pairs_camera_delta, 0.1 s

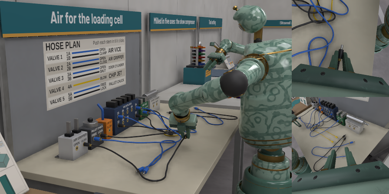R 385 -181 2223, -65 71 -27, -52 -16 84, 28. L 175 168 1562, 19 70 69, 95 6 -32, 14. Base. Camera 532, 0 -98 -20

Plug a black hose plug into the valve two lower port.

R: position x=+0 y=+0 z=+0 | L: position x=-12 y=-54 z=+1 rotation rx=+0.0 ry=-6.7 rz=-1.3 grip=-7 | base forward=+0 left=+0 turn_left=+0.0
